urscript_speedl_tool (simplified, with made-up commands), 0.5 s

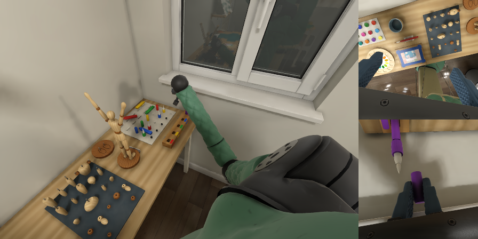R 30 543 794, 12 74 66, -98 0 18, 16. L -547 102 135, 0 100 0, 80 0 60, 110. Base. Head -37 43. Camera 1512, 0 69 72, 100 -1 0

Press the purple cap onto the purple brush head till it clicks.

right: speedl(in_tool([0.023, -0.044, 0.020, 0.00, 0.00, 0.00]), a=5)
right: rq_move(254)
left: speedl(in_tool([0.000, 0.001, 0.000, 0.00, 0.00, 0.00]), a=5)
left: rq_move(0)
set_base([0.000, 0.000, 0.002])
set_head([0.00, 0.00])
